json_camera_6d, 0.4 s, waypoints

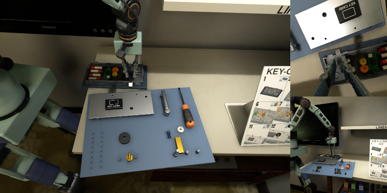R -62 -104 734, -2 58 81, -100 0 -2, 18. Base. Camera 613, 3 -59 -81
{"arm": {"position": [-0.062, -0.104, 0.734], "rotation": [0.006, 0.814, -0.581, -1.000, -0.004, -0.017], "gripper": 0.018}, "base": [0.000, 0.000, 0.000]}

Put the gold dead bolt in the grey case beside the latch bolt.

{"arm": {"position": [-0.014, -0.051, 0.681], "rotation": [0.414, 0.747, -0.520, -0.910, 0.326, -0.255], "gripper": 0.058}, "base": [0.000, 0.000, 0.000]}
